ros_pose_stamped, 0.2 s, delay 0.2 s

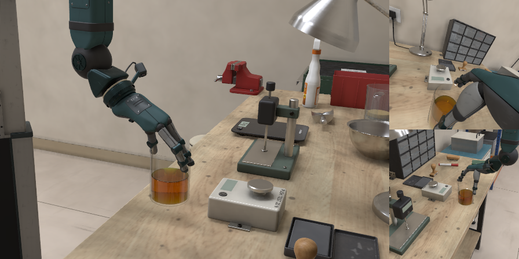R 455 347 995, -1 41 -91, 97 21 9, 96, tips 15 -12 123, 21 106 124, 4 106 125. Camera 1164 55 1285, -86 42 -29, 42 90 4
pose: {position: {x: 0.4546, y: 0.3468, z: 0.9946}, orientation: {x: -0.607, y: -0.767, z: -0.161, w: 0.132}}
gripper: {position: 0.0960}
thumb: {thumb_x: 0.0150, thumb_y: -0.0120, thumb_z: 0.1231}
index: {index_x: 0.0212, index_y: 0.1057, index_z: 0.1242}
middle: {middle_x: 0.0041, middle_y: 0.1063, middle_z: 0.1253}

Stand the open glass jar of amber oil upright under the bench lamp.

pose: {position: {x: 0.4533, y: 0.3516, z: 0.9843}, orientation: {x: -0.603, y: -0.770, z: -0.161, w: 0.132}}
thumb: {thumb_x: 0.0150, thumb_y: -0.0095, thumb_z: 0.1236}
index: {index_x: 0.0212, index_y: 0.1031, index_z: 0.1248}
middle: {middle_x: 0.0040, middle_y: 0.1038, middle_z: 0.1253}
